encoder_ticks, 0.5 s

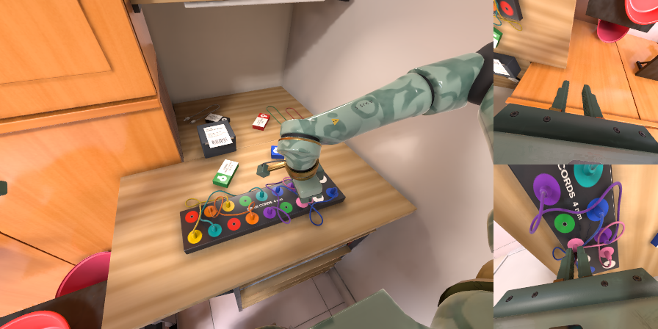R joints 120 49 -126 128 -124 96 -32, 392 -267 58, -4 -26 -97, 98 -18 1, 8. L joints 109 68 -70 135 123 -117 104, 452 274 266, 50 0 -87, 0 100 0, 26. Torso joints 248. Base. Head -20 47. Camera 180 -27 483, 64 -24 -73, -34 -94 0
3417,2601,613,3507,635,3143,1684,8,3291,2825,1249,3585,3444,718,3231,26,248,0,0,2048,1819,2580

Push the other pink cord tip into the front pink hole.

3407,2602,608,3503,628,3135,1687,0,3291,2822,1248,3583,3443,718,3231,26,248,0,0,2048,1819,2580
